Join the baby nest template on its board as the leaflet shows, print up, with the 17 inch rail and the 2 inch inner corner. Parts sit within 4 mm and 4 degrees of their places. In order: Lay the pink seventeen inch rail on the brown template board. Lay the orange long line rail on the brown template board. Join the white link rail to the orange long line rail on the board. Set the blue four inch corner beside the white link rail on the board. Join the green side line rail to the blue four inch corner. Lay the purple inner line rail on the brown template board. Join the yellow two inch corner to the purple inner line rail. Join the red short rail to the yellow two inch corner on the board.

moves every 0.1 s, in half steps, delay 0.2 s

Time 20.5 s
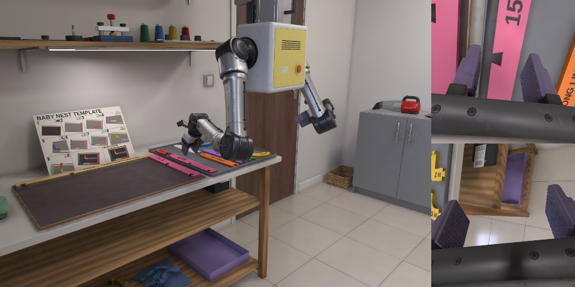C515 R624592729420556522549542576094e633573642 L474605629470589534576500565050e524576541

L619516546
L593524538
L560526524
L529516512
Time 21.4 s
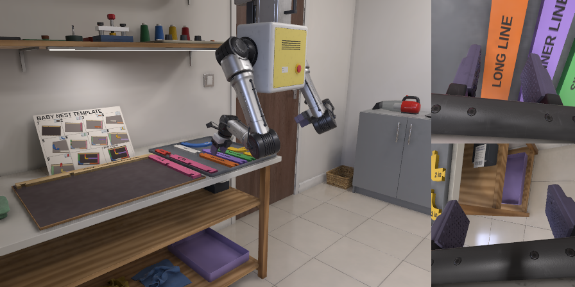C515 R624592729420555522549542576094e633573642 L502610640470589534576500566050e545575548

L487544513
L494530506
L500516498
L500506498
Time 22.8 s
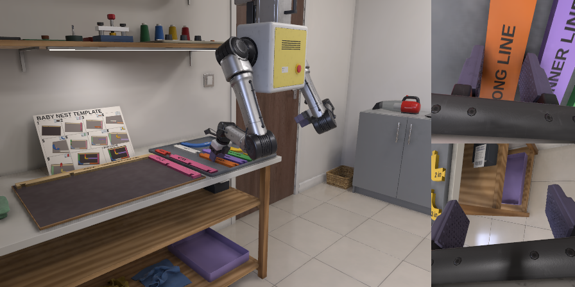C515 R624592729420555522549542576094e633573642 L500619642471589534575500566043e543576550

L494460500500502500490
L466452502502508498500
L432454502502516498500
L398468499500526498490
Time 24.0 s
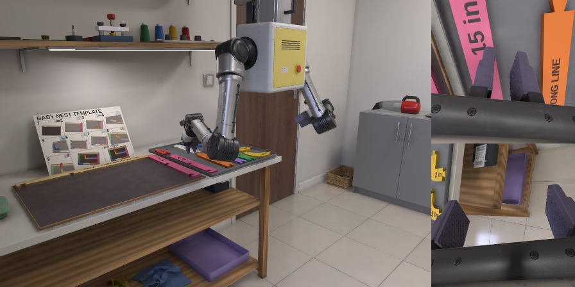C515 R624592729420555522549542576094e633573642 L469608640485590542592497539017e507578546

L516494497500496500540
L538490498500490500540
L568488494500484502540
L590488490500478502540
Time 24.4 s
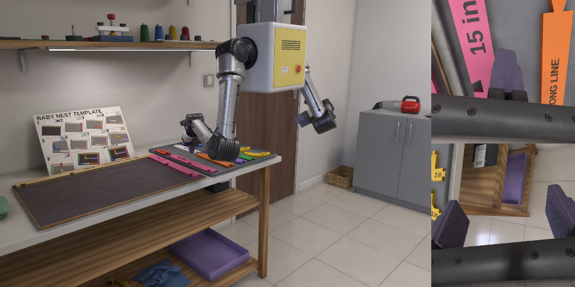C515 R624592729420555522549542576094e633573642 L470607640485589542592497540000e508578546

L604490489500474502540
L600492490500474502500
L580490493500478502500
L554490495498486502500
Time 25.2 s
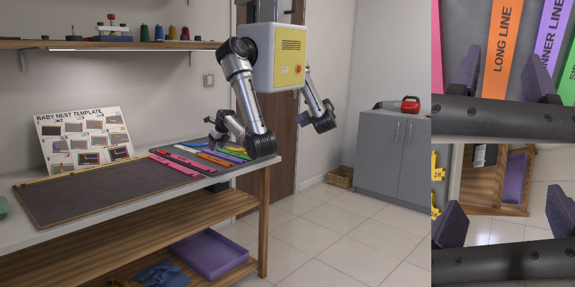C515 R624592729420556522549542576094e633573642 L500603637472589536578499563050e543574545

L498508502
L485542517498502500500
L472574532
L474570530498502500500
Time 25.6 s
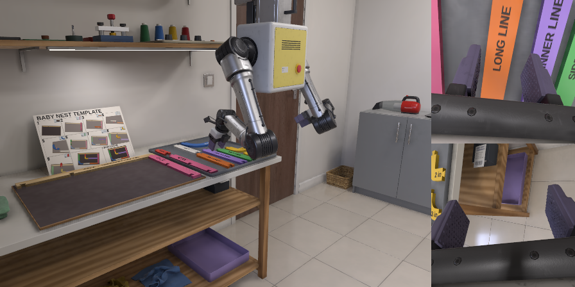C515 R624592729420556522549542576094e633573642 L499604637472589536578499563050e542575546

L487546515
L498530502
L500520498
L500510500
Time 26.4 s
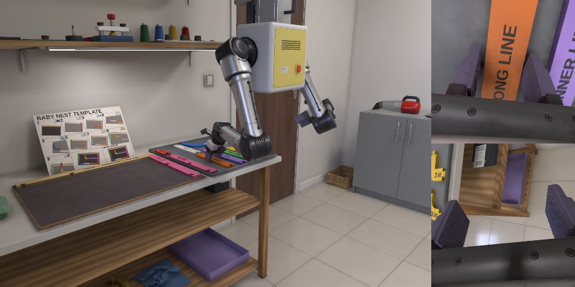C515 R624592729420555522549542576094e633573642 L495619642472590535579500562050e538577550

L498500500500500500460
L500500500500500500460
L500500500500500500460
L500500500500500500490
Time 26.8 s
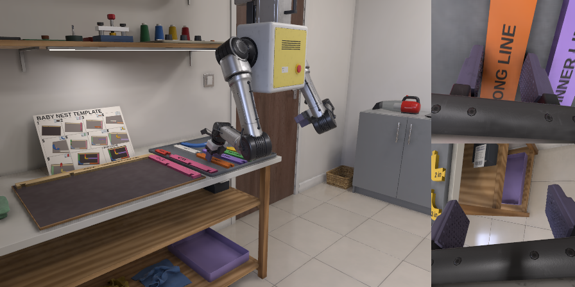C515 R624592729420555522549542576094e633573642 L495619642472590535579500562044e538577550

L500500500500500500490
L500488500500500500490
L500468500
L482454501500504500500
L450452501500512500500
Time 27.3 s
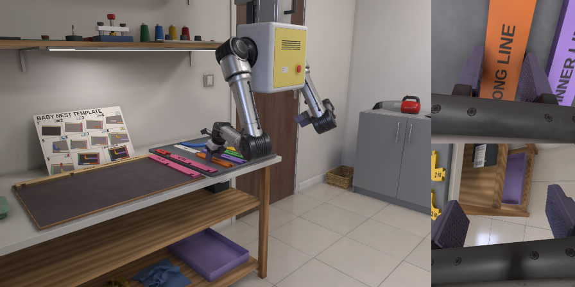C515 R624592729420556522549542576094e633573642 L495618642472590535579500562043e538577550

L416462497500520498500
L389476493502528498500
L379488488502536498500
L378494480500538496500
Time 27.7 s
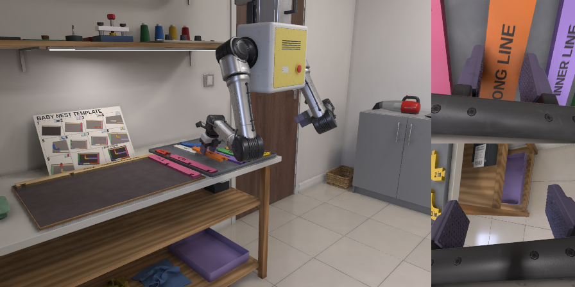C515 R624592729420556522549542576094e633573642 L486609642476590537583499555043e528579550

L380498470500542496500
L385498461502544496500
L396498447500546496500
L410500434500548496500e407436452
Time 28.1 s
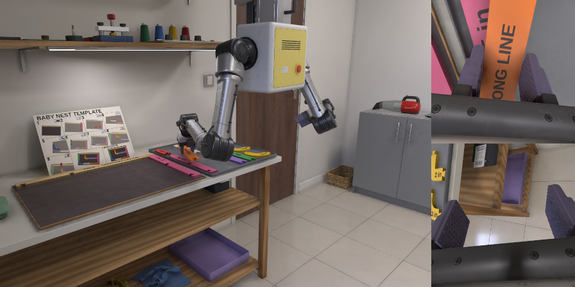C515 R624592729420555522549542576094e633573642 L460608638489590542595497530043e498576544

L427498423500550496500e427434451
L446498413500550496500e445434447
L464498400498550496500e460430442
L481500389498548496500
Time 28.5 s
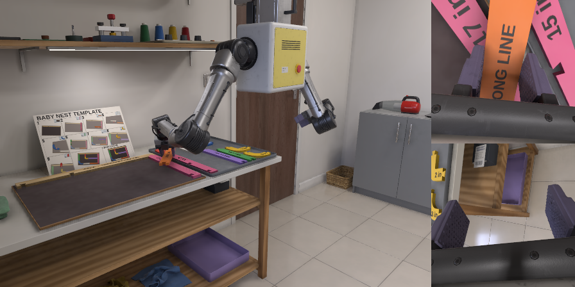C515 R624592729420555522549542576094e634573642 L439607623509590543599494490043e475559531

L500500380498548496500
L516500377496546496500
L528500374496544496500
L538502375498542498500e518426437
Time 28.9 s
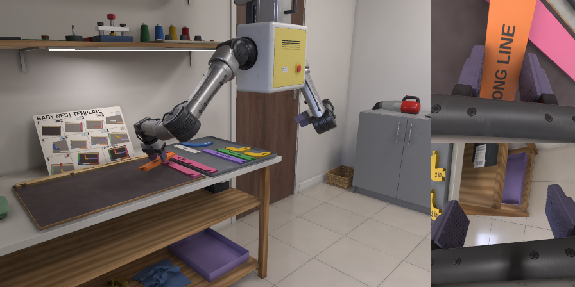C515 R624592729420555522549542576094e633573642 L436607602524590536591492461043e471547521

L545508383498538498500e526436444
L549514393496532498500e527446456
L544514411496526498500e526458466
L536514432498520498500
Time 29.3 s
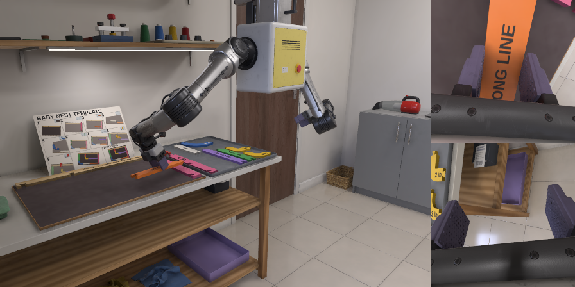C515 R624592729420555522549542576094e633573642 L443608576535590526575489435043e474531508

L521510457500512498500
L511506481500506500500
L502502496
hold
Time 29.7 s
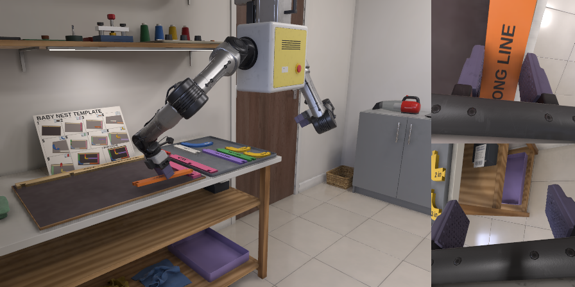C515 R624592729420555522549542576094e633573642 L450611561539590519564488424043e479525502

hold
L500508500
L500516502
L500516502
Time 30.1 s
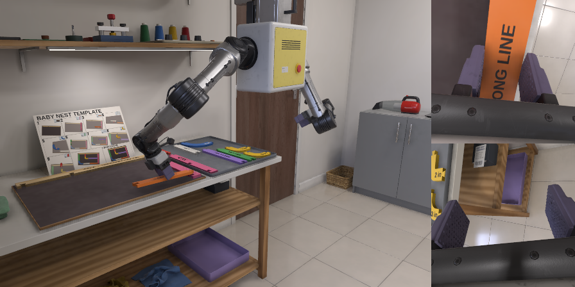C515 R624592729420555522549542576094e633573642 L450611560539590518564488424043e479525502

L498512502
L496506502
L494504506
L499502510
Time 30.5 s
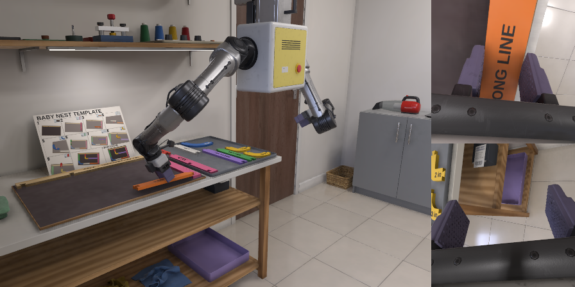C515 R624592729420556522549542576094e633573642 L450614561540590519564488424043e479527503

L501502510
L502506506506498506500
L502510502511496509500
L502512500513496509500
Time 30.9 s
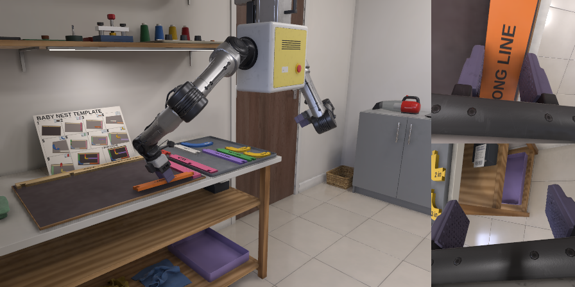C515 R624592729420556522549542576094e633573642 L451615562540590518563487424043e478528504

L502512500512498507500
L500510500508498505500
L500508498504498502500
L502504498
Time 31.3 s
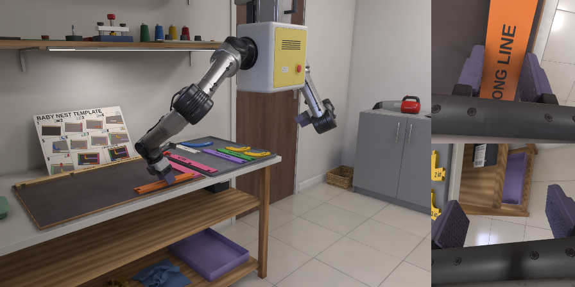C515 R624592729420556522549542576094e633573642 L451617562535590526564497423043e483530502

L502502498502498498500
hold
hold
hold
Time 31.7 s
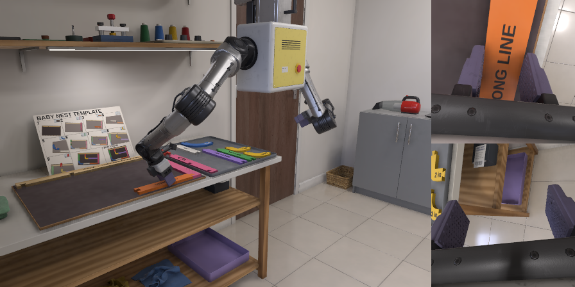C515 R624592729420555522549542576094e633573642 L451617562533590528565500424043e485530502

L504502500500498500510
L504502500500498500507
L502502500
L502502500500500498500
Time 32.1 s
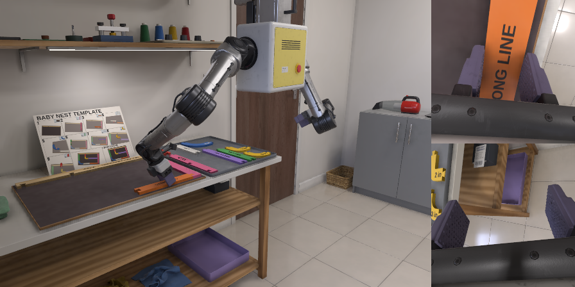C515 R624592729420555522549542576094e633573642 L451617562533590529565500424043e485530502

hold
hold
L498496500
L500478500
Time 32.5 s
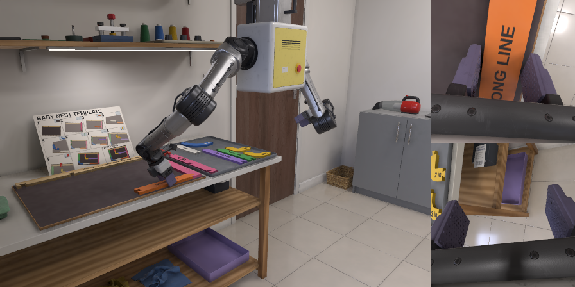C515 R624592729420556522549542576094e633573642 L452618562534590529565500424050e485530502

L498460504500498500500
L490446527500490500500
L480446557500482500500
L470462592502470500500
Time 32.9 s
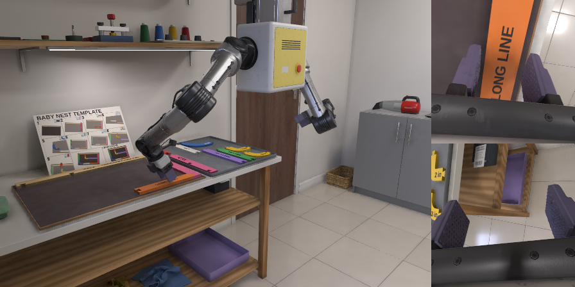C515 R624592729420556522549542576094e633573642 L451612562533590529566500425050e485528501

L463482615502462498500
L466494626502458498500
L470498628502456500500
L476502628502456500500
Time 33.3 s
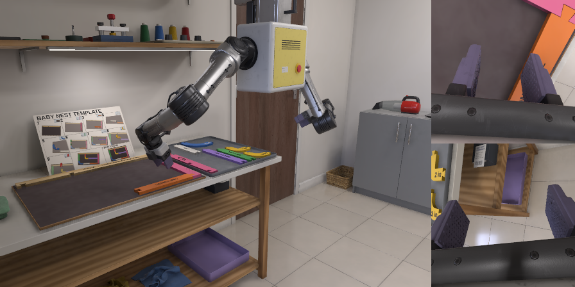C515 R624592729420556522549542576094e633573642 L445605583526589537582499442050e479530504

L482502629502456500500e495594574
L488500631502456500500e503598584
L494500631502454500500e510594594
L500500630502454500500
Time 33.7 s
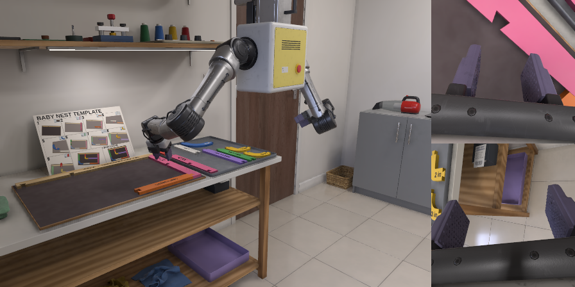C515 R624592729420556522549542576094e633573642 L440605610513589544596500471050e475547518

L504500630502454500500
L512500627502454502500
L518500625502454502500
L526502625502454500500e546564627
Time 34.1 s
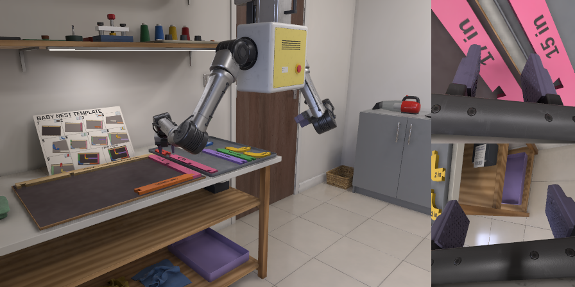C515 R624592729420556522549542576094e633573642 L441605641496588547600500508050e479569546

L530500622502456500500e553554631
L536500620502456502500
L540502616502456502500
L543510607502460502500
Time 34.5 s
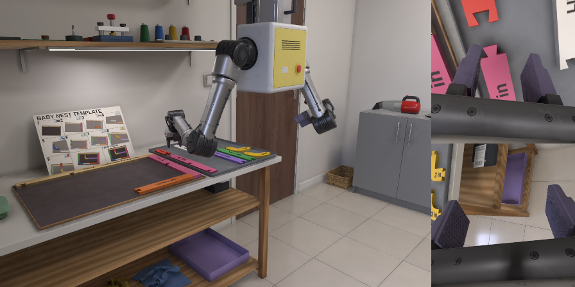C515 R624592729420556522549542576094e633573642 L446605664483588545593500536050e486579566

L544516595500464502500
L537522572500472502500
L527524548500482500500
L514516523500492500500
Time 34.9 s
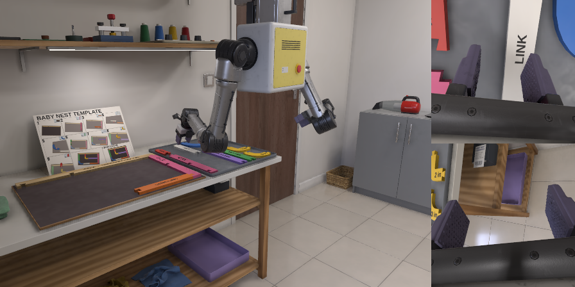C515 R624592729420556522549542576094e633573642 L455607686470587539579500561050e498583591

L505506508
hold
hold
L494522504
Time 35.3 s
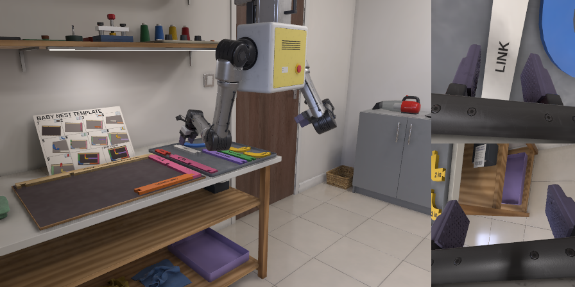C515 R624592729420555522549542576094e633573642 L458610690467587537575500566050e503583598

L489542511502498500500
L491542511
L496530506
L500518502
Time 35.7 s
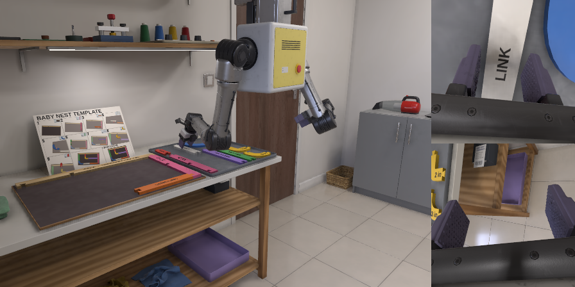C515 R624592729420555522549542576094e633573642 L456616692467587538575500566050e502583599

L500506500
hold
hold
L500500498500500500460
L500500498500500500460
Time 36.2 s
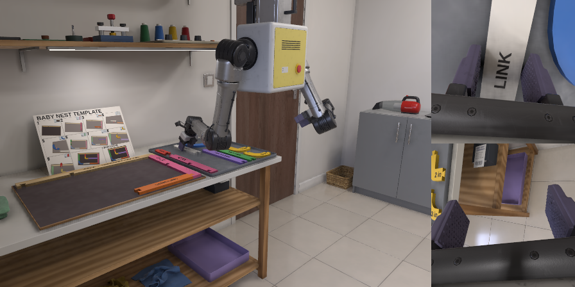C515 R624592729420555522549542576094e633573642 L456619692467586538575500566050e503582599

L500500500500500500460
L500500500500500500460
L500496500500500500490
L500478500500500500490
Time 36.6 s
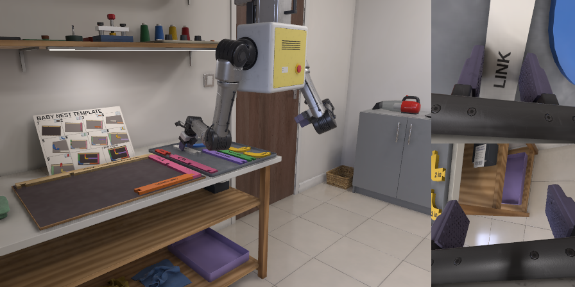C515 R624592729420555522549542576094e633573642 L456619692467586538575500566043e503583599

L496458496500502500490
L480448475500510500500
L462452446500516500500
L445470417500524498500
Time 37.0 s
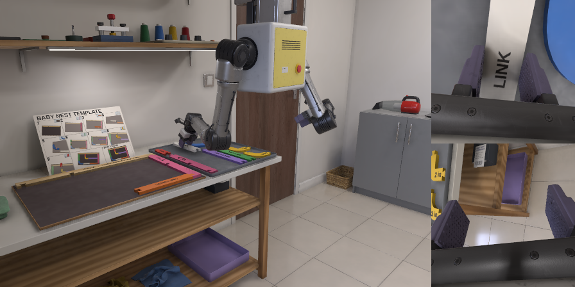C515 R624592729420556522549542576094e633573642 L455612690468587539577500564043e501583597

L435488398500530498500
L433498390502534498500
L435500388502534496500
L439500386500532496500
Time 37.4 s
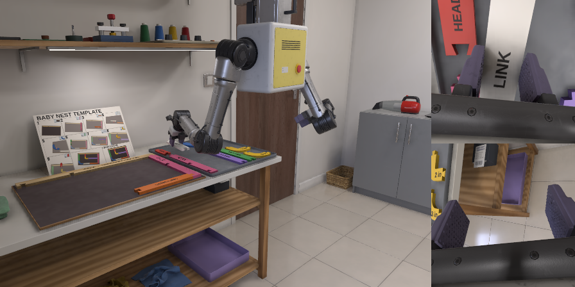C515 R624592729420555522549542576094e634573642 L444608673476587544587499550043e492582584

L443500385500532498500
L446500383500534498500
L448500381500534496500
L452500379500534496500
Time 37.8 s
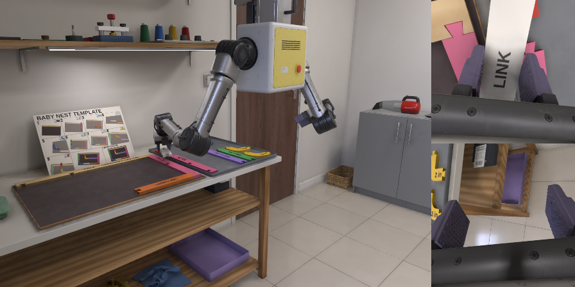C515 R624592729420555522549542576094e634573642 L431608649489587548596497527043e480575560

L456500379500534496500e475442417
L460500376500534498500
L464502376500534498500
L466500376498534498500
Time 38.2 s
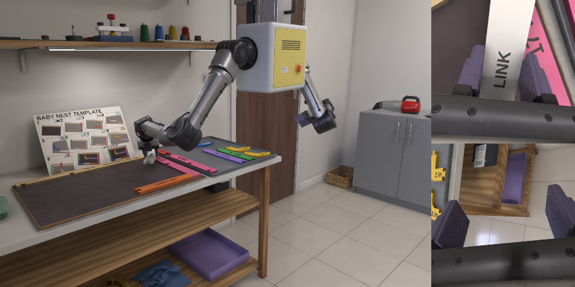C515 R624592729420555522549542576094e634573642 L421607624504587549600494502043e472563540

L468500374498534496500
L472500372498534496500
L476500369498534498500e496458462
L480500369498534498500
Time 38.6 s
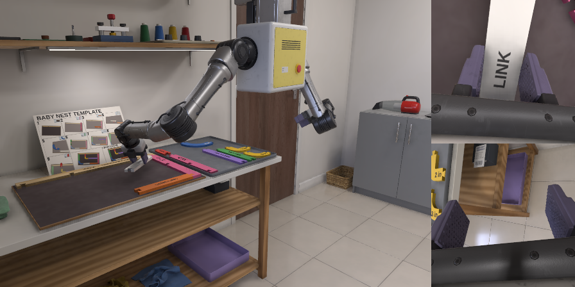C515 R624592729420555522549542576094e633573642 L413608594519587545596492475043e467548524

L484502371498534498500
L486500369498534498500
L489500366498534498500
L491500366496534498500
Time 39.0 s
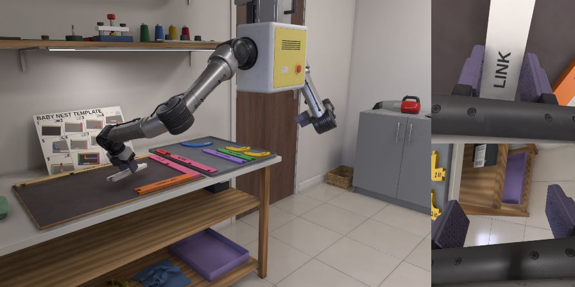C515 R624592729420555522549542576094e633573642 L409608566530587539587491452043e466540519

L496502368496532498500
L498508376496530498500
L501514386496528498500
L502518410498524500500
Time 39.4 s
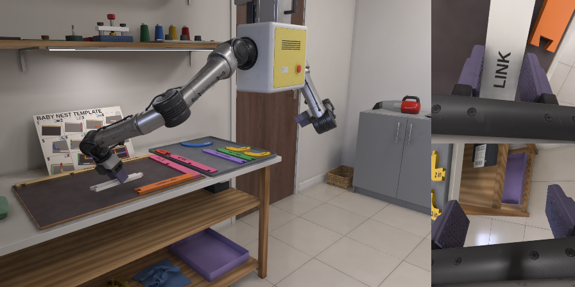C515 R624592729420555522549542576094e633573642 L408608541539587530575489435043e464535517

L502520436498516500500
L502516468498508500500
L501508490498504500500
L502502500
